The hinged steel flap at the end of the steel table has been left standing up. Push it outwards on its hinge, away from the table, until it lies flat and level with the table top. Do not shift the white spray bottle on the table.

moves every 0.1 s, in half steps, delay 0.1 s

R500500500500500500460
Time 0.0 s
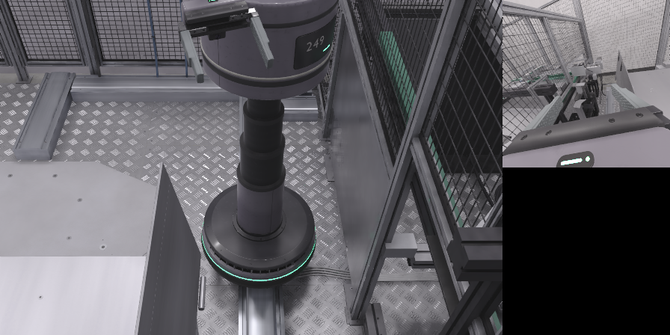C546 R497628431531527409405504469110e482531500

R492504498504502499460
R476510496509504498460
R459518489515508498500
R443528482521512497500
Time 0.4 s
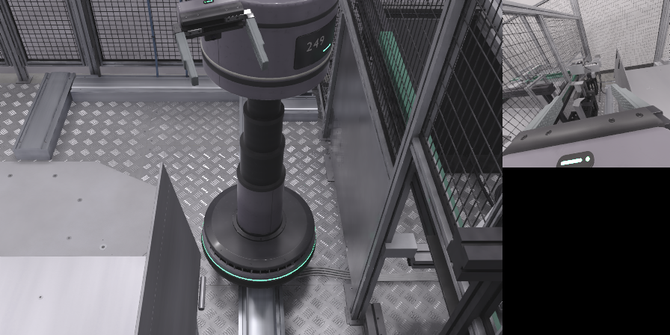C546 R494630431530530409405506471104e482530501

R433540474527514499460
R427550464532516498479
R430560454532516498500
R436566445531516500500
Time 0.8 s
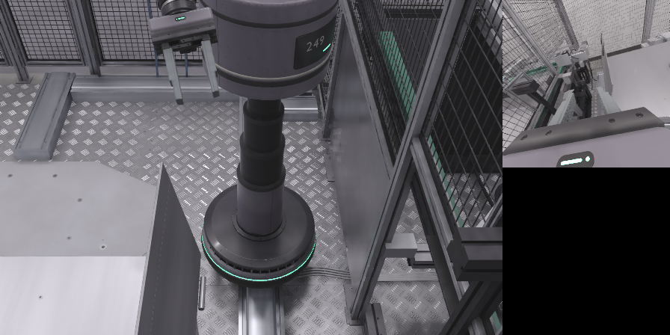C546 R479639424522547415403513482051e481531500

R448568440529514500500
R459570437525514499500
R472566436521512499500
R485560442514510502500
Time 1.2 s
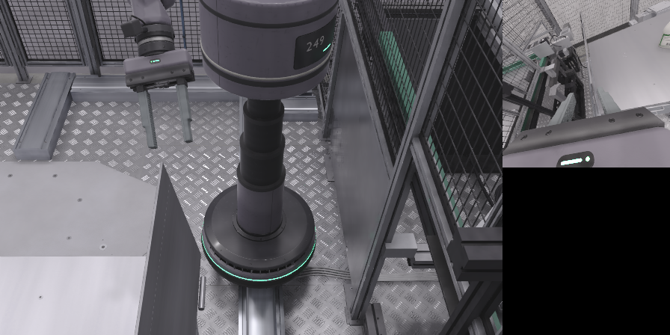C546 R469655410517562424402518493051e479539491

R495548451510506503500
R500538461
R501528471
R501518480
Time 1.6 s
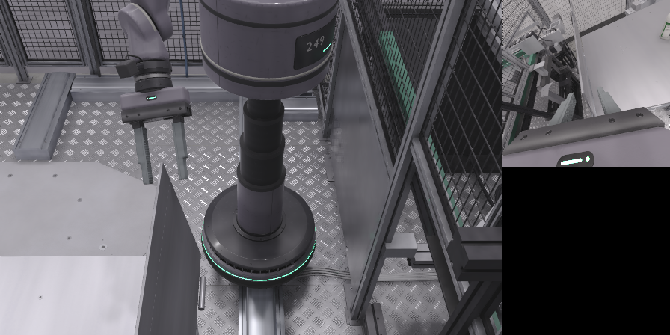C546 R468665400514567427402518497051e479548482

R503510488
R503504495
hold
hold
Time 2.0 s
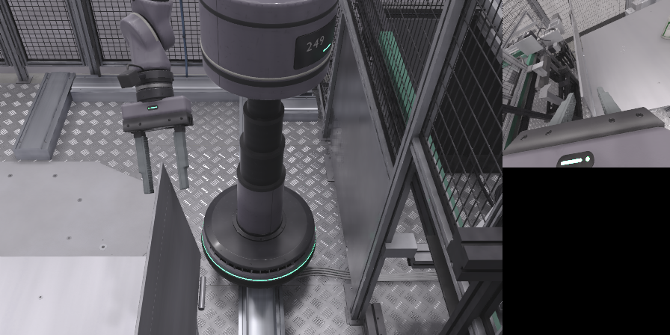C546 R468667398514567427402517497051e480551479

R500500500500500500464
R504498501
R508498502499498502500
R514496502498496506500
R522496502497492510477
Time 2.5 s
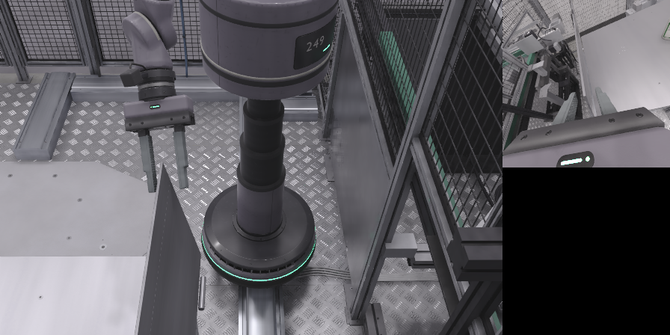C546 R469666398513567427401516497031e480550480

R531496502496488514500
R541494501497484518507
R550496499496478522500
R556498499494476523503
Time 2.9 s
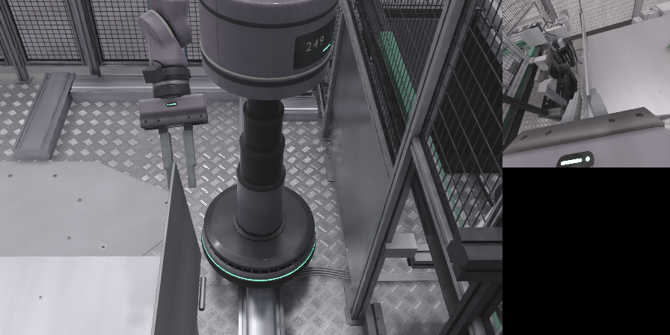C546 R476665398513567426401504487022e484548479

R561502498493474525500
R561504496495474526503
R563508496495474526500
R565512499493474525503
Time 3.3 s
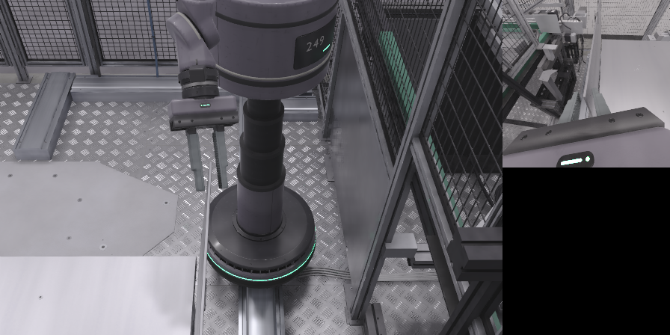C546 R489666398514566426406484468029e491547476

R565516499493476525500
R565520499493476525503
R565526497494476523500
R565530497494476523500
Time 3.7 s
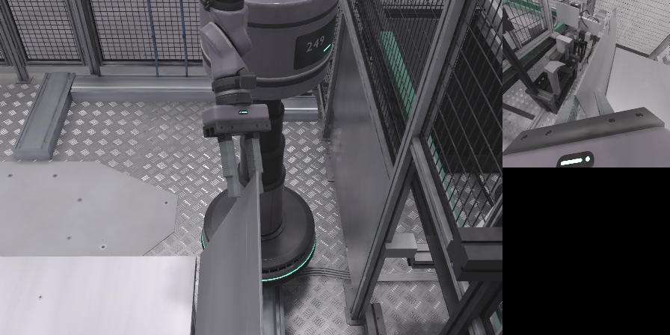C546 R504670398515565425419464453036e499549472

R567536497491474525500
R569542498491474525503
R567550497491476525500
R565554497491476525500
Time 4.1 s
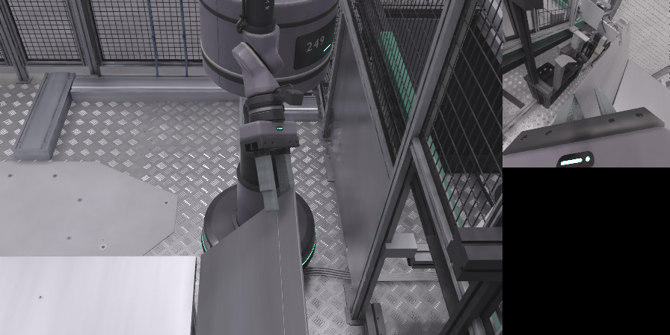C546 R520679397516564425438447442040e509556465

R563562496491476525500
R561570498492476523500
R554576498492478523500
R549580497492478523500
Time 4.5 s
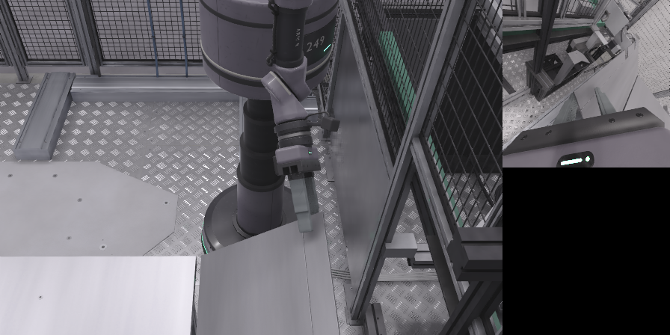C546 R534695397518563424461434436041e520570459

R538576498492480521500
R530570498491482518500
R521560499493484517500
R515548498494486513500
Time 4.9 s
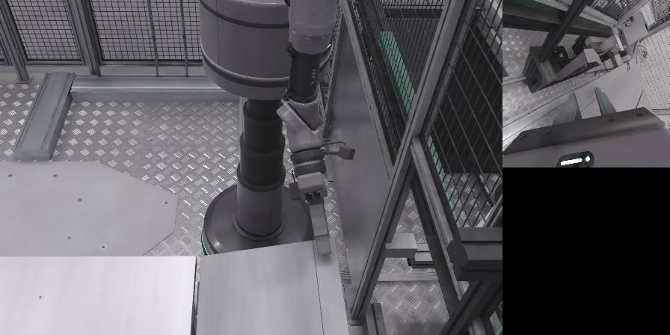C546 R542713397519561423483425436041e528589455

R509536498495490509500
R506526500498492506500
R504516499499496504500
R502510499499498502500
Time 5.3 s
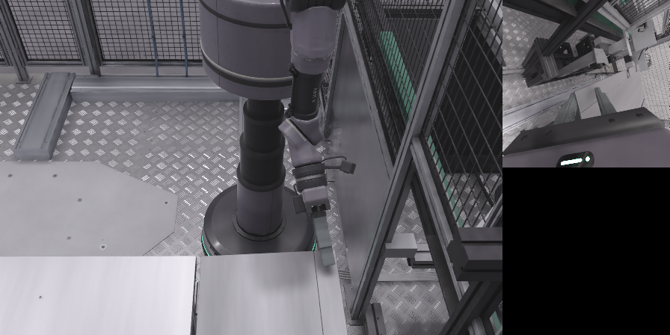C546 R544721397520561423494422437041e529600455

R501504498499498502500
R501502498
R501502498498498499500
R501502498498498499500
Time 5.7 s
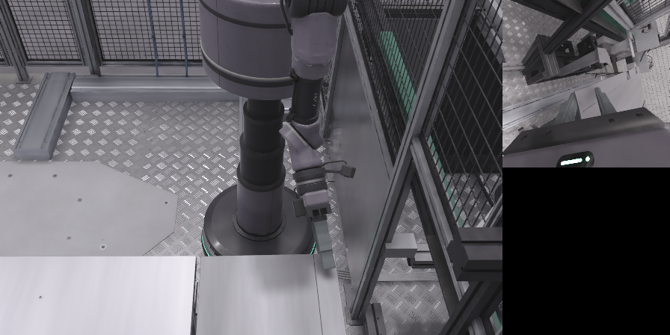C546 R544724397520561423497422438041e530603455

R501500498500500500500
R501500498500500500500
R501502498500498500500
R501504498498498499500
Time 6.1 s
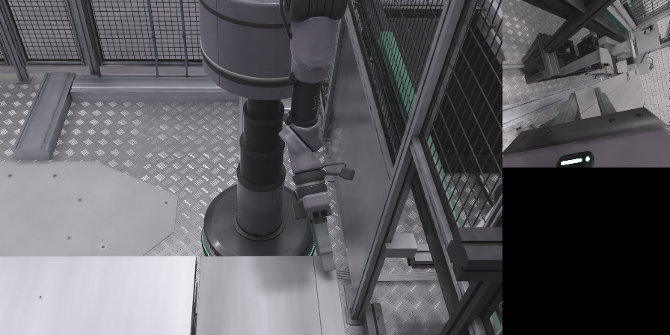C546 R544726397520561423500421438041e530605455

R501502498498500499500
hold
R500500500
hold
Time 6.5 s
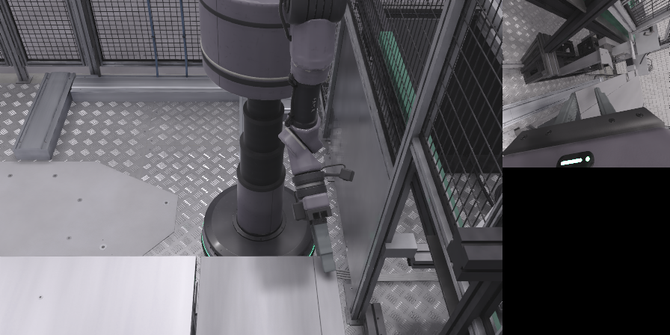C546 R544726397521560422500421439039e529606455

R499498504502500501540
R496488514500500500540
R492476529500500500540
R486458552500500500540
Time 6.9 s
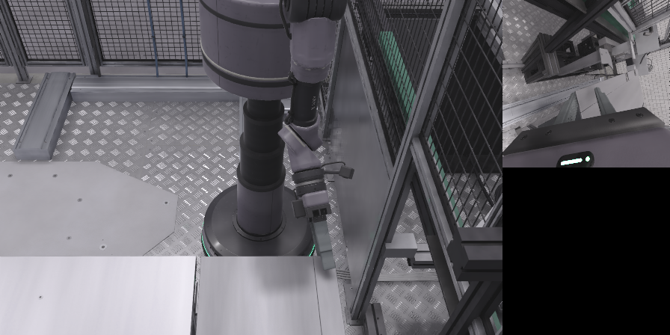C546 R544725399520560423500421439042e529605455

R481444570500500500540
R482434574500500500536
R483430570
R483434562
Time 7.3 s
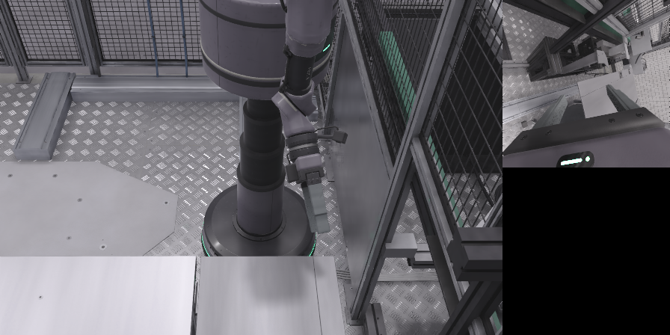C546 R540711413520560423500421439101e527593455

R487442548
R495466528
hold
hold
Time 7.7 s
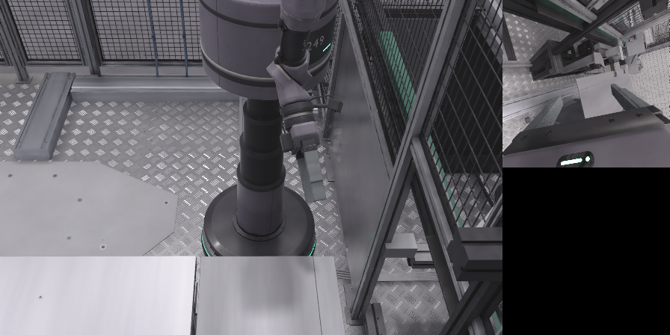C546 R538701422520560423500421439110e525583456

hold
hold
hold
hold
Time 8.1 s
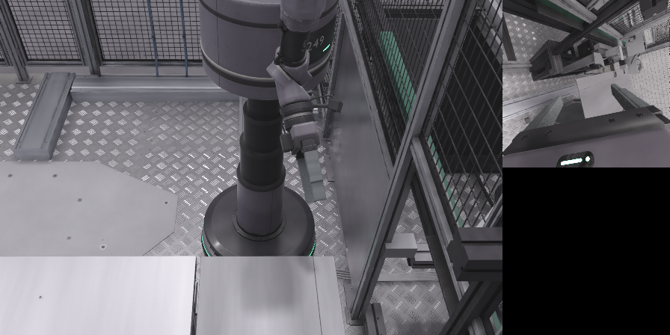C546 R538702422520560423500421439110e525583456

hold
hold
hold
hold
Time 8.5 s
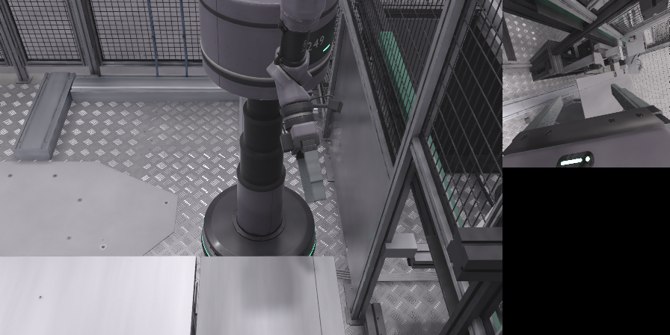C546 R538702422520560423500421439110e525583456

done
